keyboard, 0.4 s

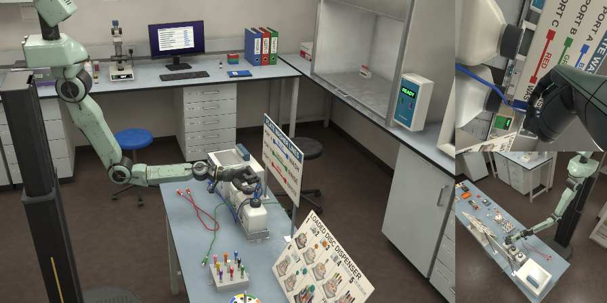R 133 972 1515, 68 24 -70, 74 -22 64, 0, tips 22 45 129, 26 64 132, 8 54 76, -14 52 67. Base. Camera 1208, 0 46 89, 100 -1 0

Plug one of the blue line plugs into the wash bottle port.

> f8
